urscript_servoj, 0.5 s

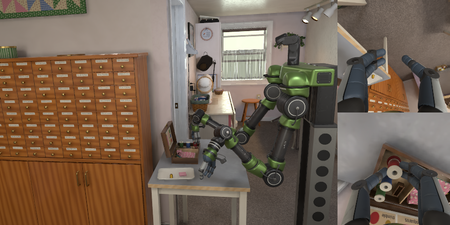R joints 15 25 93 -27 -88 -141, 614 -413 872, 0 0 -100, -50 87 0, 22, tips 0 -20 145, 12 20 146, -12 19 146. L joints 7 7 132 -29 -97 -138, 507 323 951, 26 0 -97, 49 86 13, 35, tips 0 27 145, 12 -25 146, -12 -25 147. Torso joints 548. Base. Camera 444 1637 1595, 17 -96 -23, -99 -17 -4
servoj([0.2588, 0.4415, 1.6260, -0.4710, -1.5394, -2.4683]) # right
rq_move(210) # right
set_thumb([0.000, -0.020, 0.145]) # right
set_index([0.012, 0.020, 0.146]) # right
set_middle([-0.012, 0.019, 0.146]) # right
servoj([0.1240, 0.1259, 2.3098, -0.5133, -1.6976, -2.4049]) # left
rq_move(184) # left
set_thumb([0.000, 0.027, 0.145]) # left
set_index([0.012, -0.025, 0.146]) # left
set_middle([-0.012, -0.025, 0.147]) # left
set_torso([0.548])
set_base([0.000, 0.000, 0.0000])

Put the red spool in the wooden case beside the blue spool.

servoj([0.2589, 0.4307, 1.6134, -0.4714, -1.5169, -2.4574]) # right
rq_move(240) # right
set_thumb([0.000, -0.018, 0.145]) # right
set_index([0.012, 0.018, 0.146]) # right
set_middle([-0.012, 0.017, 0.146]) # right
set_thumb([0.000, 0.027, 0.146]) # left
set_index([0.012, -0.026, 0.147]) # left
set_middle([-0.012, -0.026, 0.147]) # left
